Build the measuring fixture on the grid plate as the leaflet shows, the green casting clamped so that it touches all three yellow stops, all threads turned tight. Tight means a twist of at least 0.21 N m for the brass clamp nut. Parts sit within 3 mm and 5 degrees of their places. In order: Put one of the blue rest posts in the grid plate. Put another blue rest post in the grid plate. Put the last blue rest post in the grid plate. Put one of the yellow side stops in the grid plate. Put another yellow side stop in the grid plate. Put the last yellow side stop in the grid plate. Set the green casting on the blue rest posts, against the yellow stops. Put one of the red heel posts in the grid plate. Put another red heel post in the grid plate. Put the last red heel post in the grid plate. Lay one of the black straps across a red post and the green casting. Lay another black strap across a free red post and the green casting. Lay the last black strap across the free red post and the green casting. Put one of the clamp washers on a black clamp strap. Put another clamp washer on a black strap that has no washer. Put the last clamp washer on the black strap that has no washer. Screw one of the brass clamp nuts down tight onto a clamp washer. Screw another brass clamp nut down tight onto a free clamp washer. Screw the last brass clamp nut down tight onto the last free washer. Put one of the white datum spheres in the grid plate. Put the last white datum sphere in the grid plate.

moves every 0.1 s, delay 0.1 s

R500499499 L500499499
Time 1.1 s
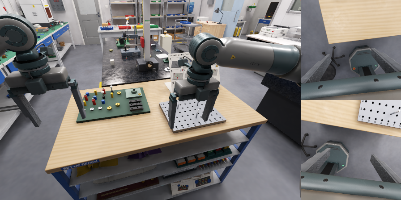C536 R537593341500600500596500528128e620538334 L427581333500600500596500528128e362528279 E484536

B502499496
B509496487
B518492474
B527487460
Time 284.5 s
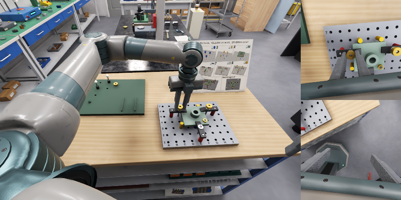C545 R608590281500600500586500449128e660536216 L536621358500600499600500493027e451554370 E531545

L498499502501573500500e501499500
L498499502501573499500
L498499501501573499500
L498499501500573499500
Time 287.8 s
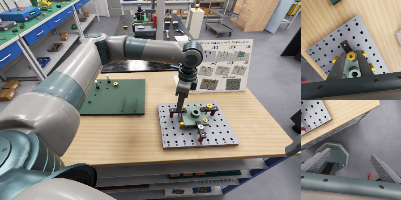C545 R608589281500600500586500449128e660536216 L535621359500600500515500599036e451555370 E531545

L499499499500427500500
L499499499500427500500
L499499499501427500500
L499499500501427500500
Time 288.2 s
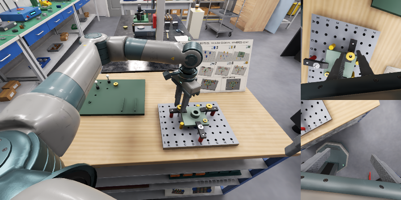C545 R608590281500600500586500449128e660536216 L535622359500600500439500580036e451555370 E531545

L499499500500427500500e501502500
L499499499500427500500
L499499499500427500500
L499499499500428500500
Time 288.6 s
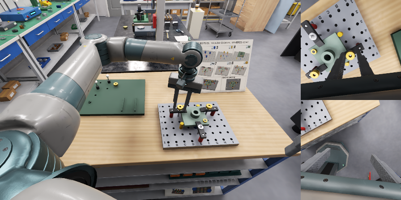C545 R608590281500600500586500449128e660536216 L535622359500600500401500512036e451556370 E531545

L499499499500428500500e501501500
L499499500500427500500
L499499500500434500500
L499499499500454500500
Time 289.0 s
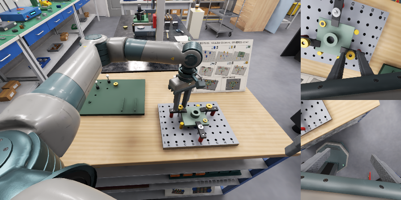C545 R608590281500600500586500449128e660536216 L535621359500600500422500437036e451556370 E531545

L499499499500475500500
hold
hold
hold
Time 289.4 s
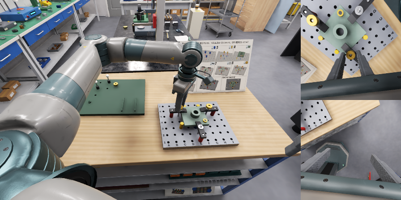C545 R608590281500600500586500449128e660536216 L535621359500600500445500417036e451556370 E531545

hold
L499500499500500500464
hold
hold
